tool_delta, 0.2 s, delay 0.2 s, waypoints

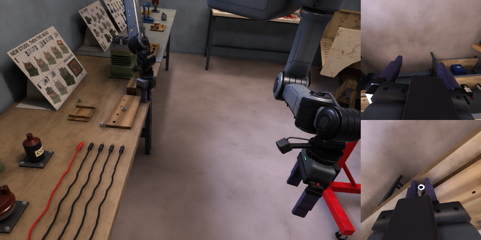R -122 657 1126, 0 100 0, -54 0 -84, 22. L 324 481 408, -11 99 -6, -26 -9 -96, 94. Base. Camera 673, 5 57 82, 100 -8 0

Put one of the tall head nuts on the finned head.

R500499499500500500478 L500500500 B500500500
